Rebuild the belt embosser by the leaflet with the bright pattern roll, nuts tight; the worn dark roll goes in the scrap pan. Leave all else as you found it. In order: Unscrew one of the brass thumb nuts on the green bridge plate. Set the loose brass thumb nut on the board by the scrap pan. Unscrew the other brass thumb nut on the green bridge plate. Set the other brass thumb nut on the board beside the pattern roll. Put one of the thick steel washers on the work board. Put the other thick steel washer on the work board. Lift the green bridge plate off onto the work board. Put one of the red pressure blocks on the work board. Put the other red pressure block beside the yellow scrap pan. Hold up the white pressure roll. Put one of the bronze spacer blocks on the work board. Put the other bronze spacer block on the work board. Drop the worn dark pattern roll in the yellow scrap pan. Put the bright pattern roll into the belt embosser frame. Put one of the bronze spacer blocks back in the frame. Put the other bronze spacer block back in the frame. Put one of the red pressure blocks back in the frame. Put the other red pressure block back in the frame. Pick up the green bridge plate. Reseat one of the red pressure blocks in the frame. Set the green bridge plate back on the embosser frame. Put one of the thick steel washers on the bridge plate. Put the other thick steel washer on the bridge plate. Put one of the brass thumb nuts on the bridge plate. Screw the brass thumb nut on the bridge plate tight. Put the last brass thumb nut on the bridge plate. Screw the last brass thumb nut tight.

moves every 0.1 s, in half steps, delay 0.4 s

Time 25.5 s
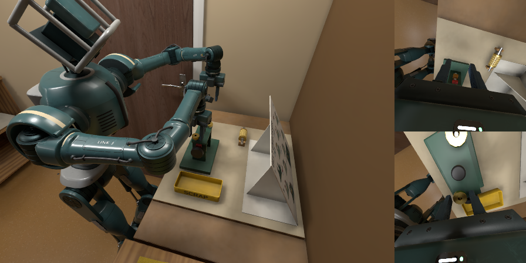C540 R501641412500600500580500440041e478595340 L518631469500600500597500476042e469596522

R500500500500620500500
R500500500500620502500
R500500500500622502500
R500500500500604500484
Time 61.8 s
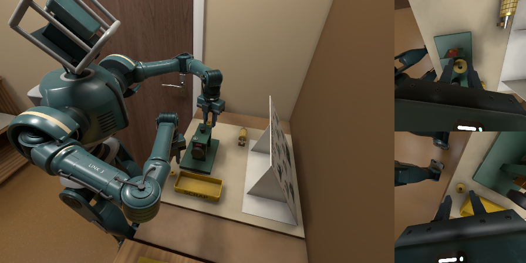C540 R478662393500600499590501543042e471609318 L515642433500600500593500462031e486598502

L502500500500378500500
L502500500500378500500
L502500500500378500500
L502500500500376498500e500494500
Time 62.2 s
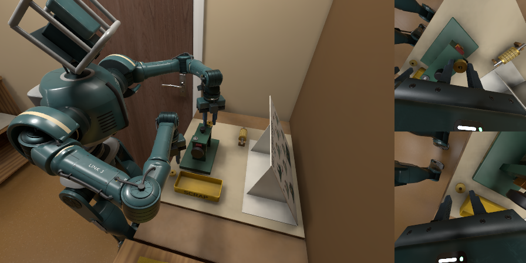C540 R478662393500600499590500543042e471609318 L515642433500600500587500549031e486599502

L502500500502378498500
L502500500500378500500
L502500500500378500500
L502500500500378500500
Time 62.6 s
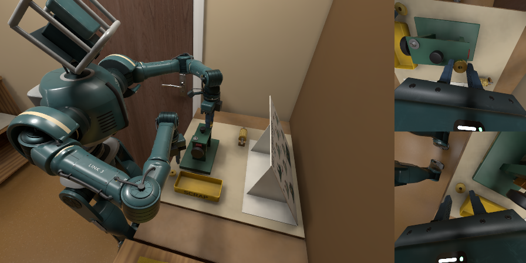C540 R478662393500600499590500543042e471609318 L515642433499600500516500599031e486599502

L502500500500378500500
L502500500502376500500e500496502
L502500500502378500500
L502500500500386500500
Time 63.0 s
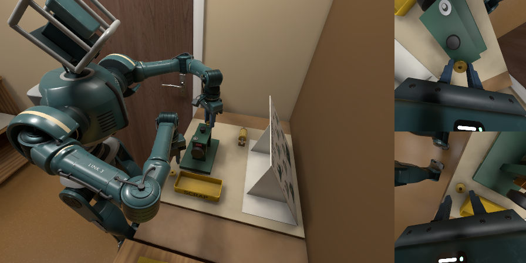C540 R478662393500600499590501543042e471609318 L515642433499600500434500575031e486599502

L500500500500426500500
hold
hold
L500500500500500500500
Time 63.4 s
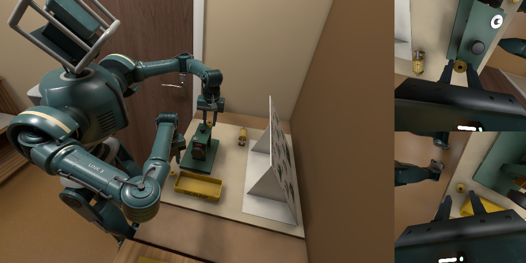C540 R478662393500600499590501543042e471609318 L515642433499600500400499497031e486598501

hold
L500500500500508500510
L500500500500550500500
L500500500500594500500
L500500500500618500500
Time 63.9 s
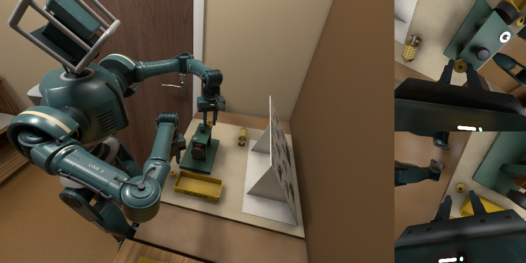C540 R478662393500600499590501543042e471609318 L515642433499600500401499485031e486598501

L500500500500622500500e500492502
L500500500500624500500
L500500500500622500500
L500500500500622500500
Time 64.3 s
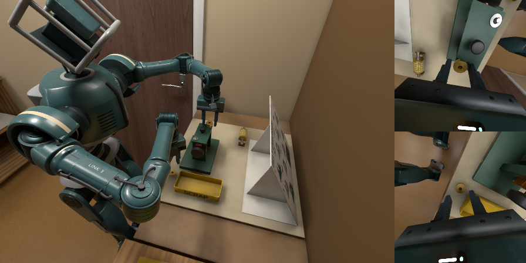C540 R478662393500600499590501543042e471609318 L515642433499600500408499540041e486599501

L500500500500622500500
L500500500500624500500
L500500500500622500500
L500500500500622500500
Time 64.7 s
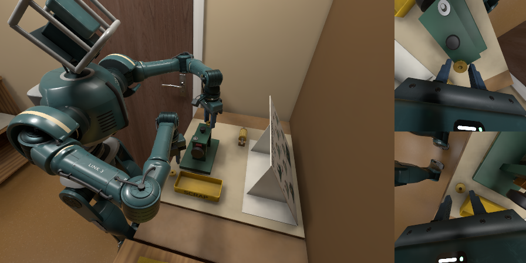C540 R478662393500600499590501543042e471609318 L515642433500600500474500597041e486598501

L500500500500622500500
L500500500500622500500
L500500500500622500500
L500500500500622500500e500496500
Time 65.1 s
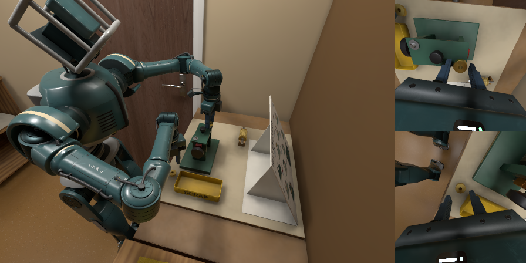C540 R478662393500600499590501543042e471609318 L515642433500600500559500581041e486599501

L500500500500622500500
L500500500500622500500
L500500500500622502500
L500500500500622502500
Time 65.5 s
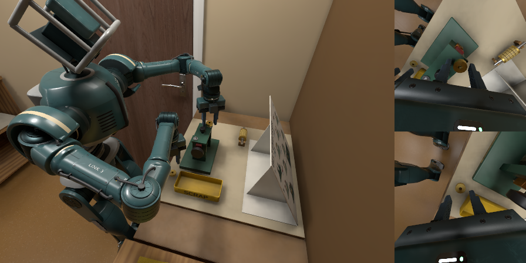C540 R478662393500600499590501543042e471609318 L515642433500600500600500504041e486599501

L500500500500624500500
L500500500500624500500
L500500500500622500500e500492502
L500500500500622500500
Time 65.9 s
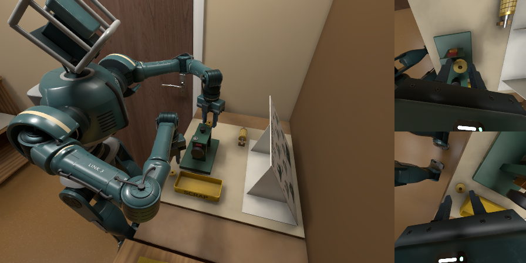C540 R478662393500600499590501543042e471609318 L515642433499600500566500425041e486599501

L502500500500606500484
L500500500500522500500
L500500500500434500500
L500500500500388500500
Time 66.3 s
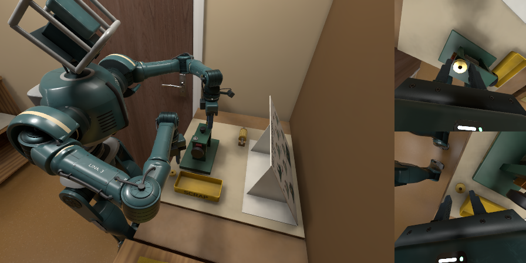C540 R478662393500600499590501543042e471609318 L515642433500600500483500402041e486598502

L500500500500378500500
L500500500500378500493
L500500500500378500504
L500500500500378500500
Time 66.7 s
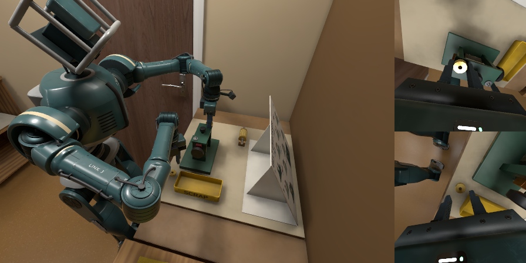C540 R478662393500600499590501543042e471609318 L515642433500600500507500400031e486599502

L500500500500378500500
L500500500500378500500e500494500
L500500500500376500500
L500500498500378500500
